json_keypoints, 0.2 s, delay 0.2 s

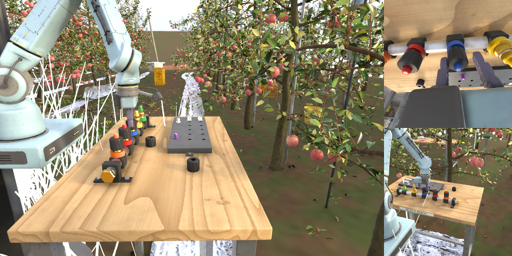R 453 -54 939, 0 0 -100, -13 99 0, 43. Camera 638 -800 1155, 1 95 -30, 100 -1 0
{"arm": {"points": [452.2, -54.4, 1058.6, 456.6, -85.6, 938.5, 448.4, -22.8, 938.6]}}

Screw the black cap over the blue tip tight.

{"arm": {"points": [452.0, -54.9, 1060.5, 456.2, -86.5, 940.6, 448.2, -23.7, 940.5]}}
